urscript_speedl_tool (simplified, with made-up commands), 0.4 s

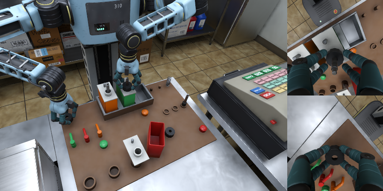R -262 647 420, 0 100 0, 31 0 95, 19, tips 19 -18 129, 19 17 130, -19 17 129, -19 -18 129. L -19 537 532, 1 100 1, 100 -1 -5, 33, tips 18 24 131, 19 -25 131, -19 -25 131, -19 24 131. Base. Camera 703, 7 75 66, 100 -9 0

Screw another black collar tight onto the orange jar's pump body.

right: speedl(in_tool([0.000, 0.000, 0.000, 0.00, 0.00, 0.00]), a=5)
right: rq_move(247)
right: set_thumb([0.000, 0.000, 0.000])
right: set_index([0.000, 0.000, 0.000])
right: set_middle([0.000, 0.000, 0.000])
right: set_ring([0.000, 0.000, 0.000])
left: speedl(in_tool([0.001, 0.001, 0.018, 0.02, 0.00, -0.36]), a=5)
left: rq_move(224)
left: set_thumb([0.000, -0.025, -0.006])
left: set_index([0.000, 0.035, -0.008])
left: set_middle([0.000, 0.032, -0.009])
left: set_ring([0.000, -0.035, -0.008])
set_base([0.000, 0.000, 0.000])
